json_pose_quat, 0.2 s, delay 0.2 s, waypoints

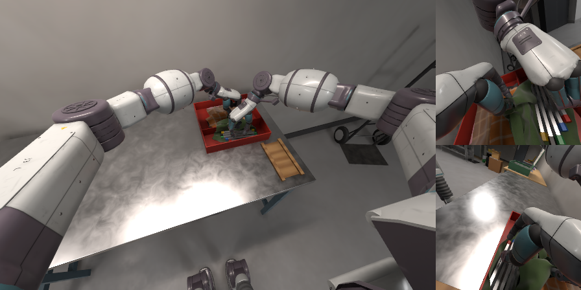R 619 -245 78, -22 0 -98, -3 100 1, 20, tips 22 30 153, 22 86 155, 9 55 93. L 749 -257 90, -13 -15 -98, -14 98 -13, 0, tips 20 -48 151, 25 -66 153, 8 -56 79. Base. Head -14 54. Camera 163 -18 673, 56 -14 -81, -25 -97 0
{"right": {"position": [0.619, -0.245, 0.078], "rotation": [0.111, 0.017, -0.994, -0.004], "gripper": 0.020, "thumb": [0.022, 0.030, 0.153], "index": [0.022, 0.086, 0.155], "middle": [0.009, 0.055, 0.093]}, "left": {"position": [0.749, -0.257, 0.090], "rotation": [0.070, 0.068, -0.993, 0.073], "gripper": 0.000, "thumb": [0.020, -0.048, 0.151], "index": [0.025, -0.066, 0.153], "middle": [0.008, -0.056, 0.079]}, "base": [0.000, 0.000, 0.000], "head": [-0.250, 0.951]}

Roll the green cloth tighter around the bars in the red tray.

{"right": {"position": [0.618, -0.240, 0.056], "rotation": [0.110, 0.016, -0.994, -0.004], "index": [0.023, 0.086, 0.155]}, "left": {"position": [0.750, -0.257, 0.089], "rotation": [0.069, 0.064, -0.993, 0.072], "thumb": [0.025, -0.075, 0.140], "index": [0.030, -0.041, 0.141]}, "head": [-0.248, 0.951]}
